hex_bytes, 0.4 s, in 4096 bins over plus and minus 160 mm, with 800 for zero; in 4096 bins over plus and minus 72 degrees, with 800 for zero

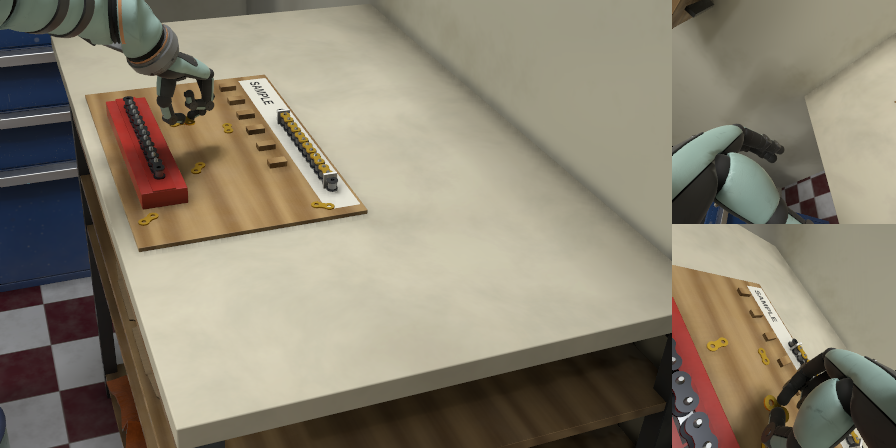R -171 541 1090, 0 100 1, 75 0 66, 0, tips 15 29 91, 16 46 92, 5 37 56. L -416 251 1427, 0 100 0, -73 0 -69, 81, tips 13 10 103, 18 -89 104, 3 -90 105. Camera 1426, 2 54 84, 100 -4 0

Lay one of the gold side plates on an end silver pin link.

6BD5BB800803809966FF3800800800800800800800800800800800800800800800000800800800800800800800800800
